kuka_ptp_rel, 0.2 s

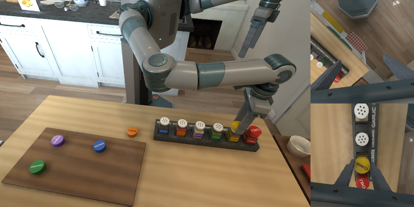R joints 82 35 -74 77 -99 99 -165, 717 -264 118, 0 0 -100, -44 90 0, 46. L joints 112 12 -89 86 -69 97 -105, 586 -17 318, 0 0 -100, 0 100 0, 128. Torso joints 617. Base. Camera 703 -799 593, -45 58 -68, 75 65 5

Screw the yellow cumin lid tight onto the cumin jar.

R: PTP_REL {A1 -0.51, A2 0.14, A3 -0.17, A4 0.15, A5 -0.26, A6 -0.54, A7 -0.01}
R: GRIP(36.2)
